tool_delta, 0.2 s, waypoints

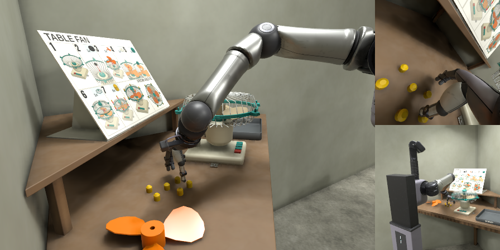R -44 303 595, 0 100 0, -49 0 87, 66, tips 13 0 105, 20 78 105, 5 78 105, -8 34 56. Base. Camera 1096, -1 27 96, 100 4 0

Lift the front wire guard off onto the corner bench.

R500499436500500487500t500500500i500500500m500500500r500500499 B500500500
